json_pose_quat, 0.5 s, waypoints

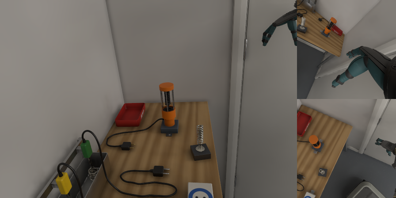R 315 -297 306, 0 0 -100, 100 0 0, 81, tips 13 -10 103, 18 89 104, 3 90 105. Base. Camera 309 617 512, 50 -76 -43, -86 -50 -12
{"arm": {"position": [0.315, -0.297, 0.306], "rotation": [0.002, 0.707, 0.707, 0.001], "gripper": 0.081, "thumb": [0.013, -0.010, 0.103], "index": [0.018, 0.089, 0.104], "middle": [0.003, 0.090, 0.105]}, "base": [0.000, 0.000, 0.000]}

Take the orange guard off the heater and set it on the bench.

{"arm": {"position": [0.318, -0.299, 0.304], "rotation": [0.000, 0.707, 0.707, 0.000]}, "base": [0.111, -0.049, 0.055]}
